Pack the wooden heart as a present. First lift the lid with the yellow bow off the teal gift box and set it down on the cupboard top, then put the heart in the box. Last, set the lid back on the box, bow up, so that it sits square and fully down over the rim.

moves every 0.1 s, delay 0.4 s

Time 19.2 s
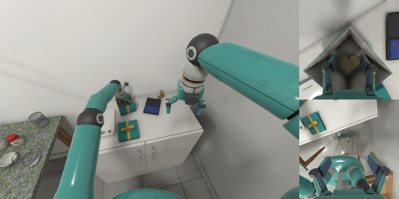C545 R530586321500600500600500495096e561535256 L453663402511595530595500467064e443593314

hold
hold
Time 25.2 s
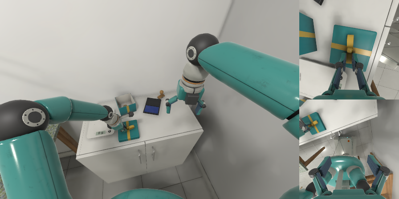C545 R530586321500600500600500495096e561535256 L458660346518595524538515409016e428552286

L495456525502494499500
L492462536502495499500
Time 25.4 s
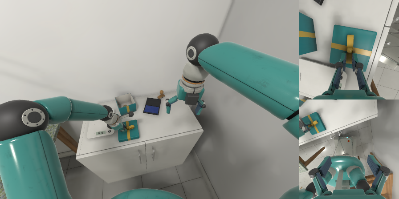C545 R530586321500600500600500495096e561535256 L458659346518595524538516409016e428552285

L490472545502495499500
L489481550502494499500
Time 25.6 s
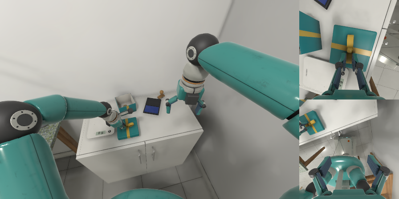C545 R530586321500600500600500495096e561535257 L457649349518595526540517410016e429547280

L489488553503494500500
L489493553503494500500
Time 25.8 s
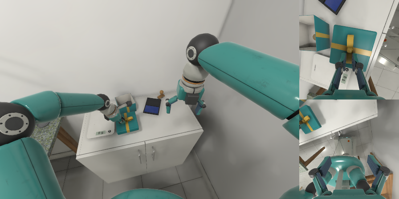C545 R530586321500600500600500495096e561535257 L456642353517595528544518412016e429547280

L490498549503495500500
L491501542503496499500
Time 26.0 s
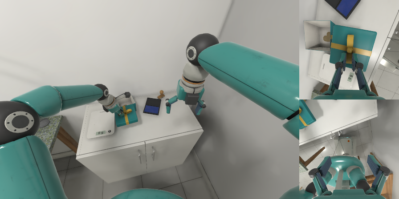C545 R530586321500600500600500495096e561535256 L454635362517594529547518413016e429549282

L493501531503496499500
L495499520
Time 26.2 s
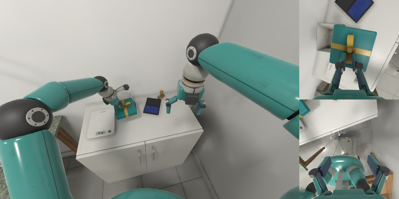C545 R530586321500600500600500495096e561535256 L452633373516594531551519416016e431554289

L498498509
hold
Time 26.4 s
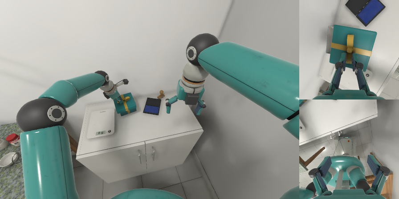C545 R530586321500600500600500495096e561535256 L450633384515593532554520418016e433560296

hold
hold
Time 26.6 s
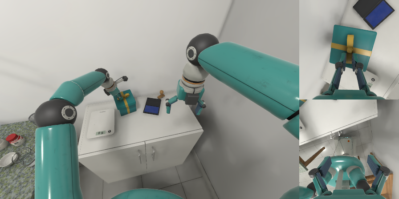C545 R530586321500600500600500495096e561535256 L448633391515593534556521420016e434566300

hold
hold
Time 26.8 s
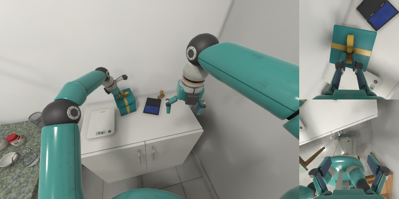C545 R530586321500600500600500495096e561535256 L447633394515592535557521420016e434568302

hold
L499506499
L499512500
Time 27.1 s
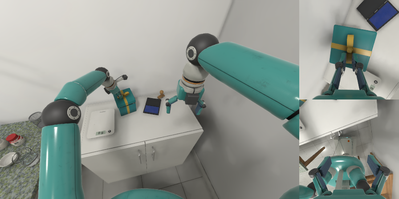C545 R530586321500600500600500495096e561535256 L447633394515592535557521420016e434568302

L501510503
L502504506
L502501506498500501500
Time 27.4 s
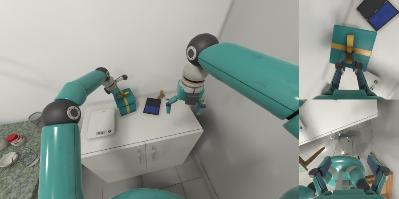C545 R530586321500600500600500495096e561535256 L447633394515592535557522420016e434568302

L502502504495500502500
L501504503494500502500
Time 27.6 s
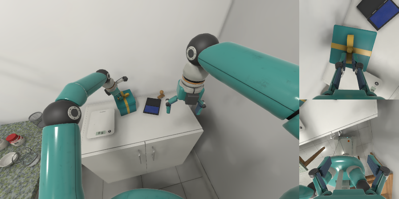C545 R530586321500600500600500495096e561535256 L447637394515592535557521420016e434569303

L501507502494500502500
L501509500
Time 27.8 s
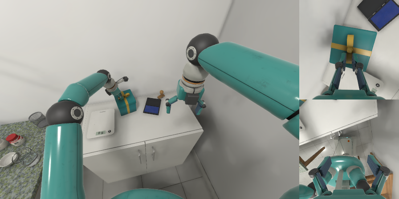C545 R530586321500600500600500495096e561535256 L448638395514593535557521420016e435571304

L500509498499500501500
L499507497
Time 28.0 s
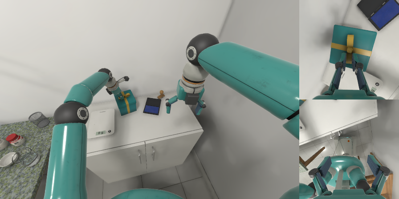C545 R530586321500600500600500495096e561535256 L448638396513594531556518419016e437575306

L499504498
hold
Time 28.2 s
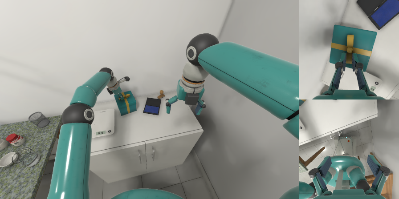C545 R530586321500600500600500495096e561535256 L448640397512596527556516419016e439579309

L500500500
hold
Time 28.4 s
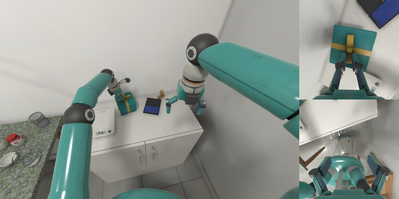C545 R530586321500600500600500495096e561535256 L448643396511596526556516419016e439580309

hold
L500499499499500500540
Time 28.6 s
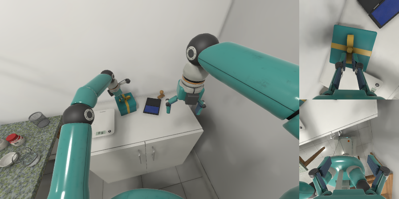C545 R530586321500600500600500495096e561535256 L448644396512596527556516419016e438580309

L500498499499500500540
L500498499500500501540
L500496499500500501540
L500484499500500500540
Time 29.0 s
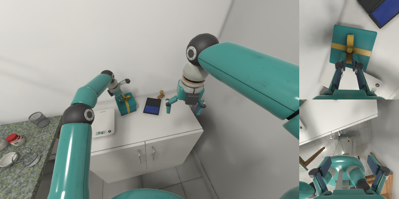C545 R530586321500600500600500495096e561535256 L448644396512596527556516419016e438580309

L500472498500500500540
L500462489500500500540
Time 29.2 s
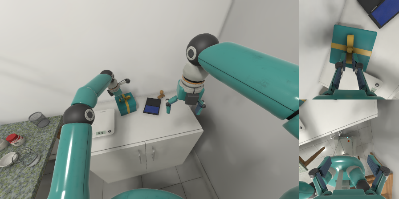C545 R530586321500600500600500495096e561535256 L448644396512596526556515419016e438581309

L500457479500500500535
L500458472
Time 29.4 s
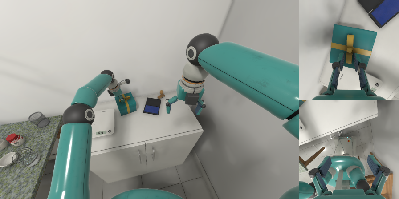C545 R530586321500600500600500495096e561535256 L448643396511596526556516419034e439580309

L500464470
L500474476
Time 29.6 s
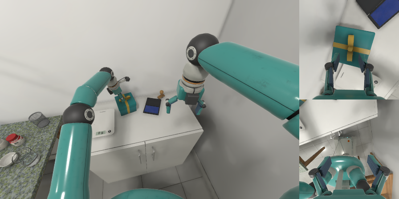C545 R530586321500600500600500495096e561535256 L448638396511596526556516419061e439579309

L500483483
L500491491
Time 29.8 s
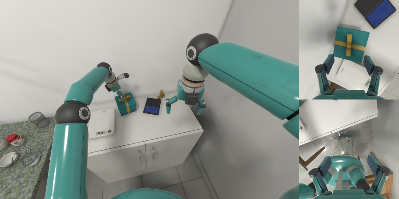C545 R530586321500600500600500495096e561535256 L448629392511596526556516419088e438571304

hold
hold
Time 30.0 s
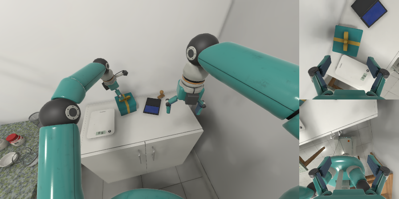C545 R530586321500600500600500495096e561535257 L448621386511596527556516419096e436563299

hold
hold
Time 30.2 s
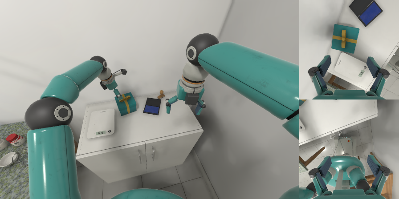C545 R530586321500600500600500495096e561535257 L448618382511596527556516419096e435559295

hold
hold
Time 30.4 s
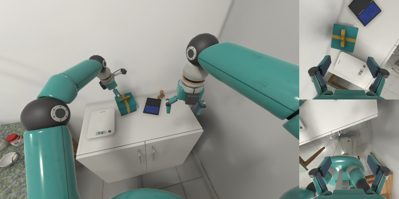C545 R530586321500600500600500495096e561535256 L448617381511596526556516419096e435558294

hold
hold
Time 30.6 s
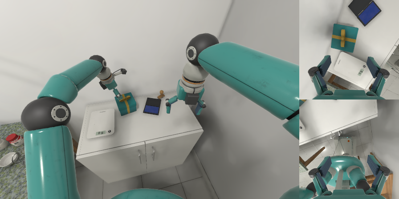C545 R530586321500600500600500495096e561535256 L448617381511596526556516419096e435558294

hold
hold
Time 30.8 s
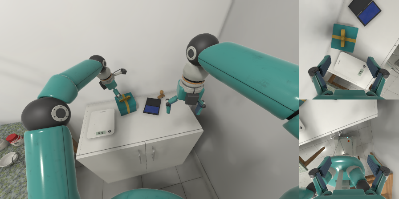C545 R530586321500600500600500495096e561535256 L448617381511596526556516419096e435558294

hold
hold
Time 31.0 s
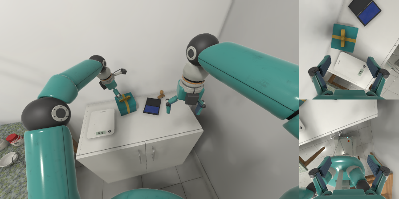C545 R530586321500600500600500495096e561535256 L448617381511596526556516419096e435558294

hold
hold
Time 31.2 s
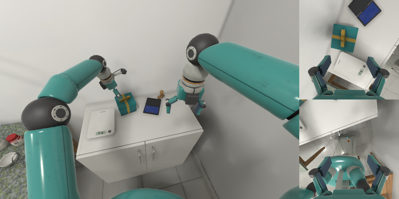C545 R530586321500600500600500495096e561535256 L448617381511596526556516419096e435558294

done
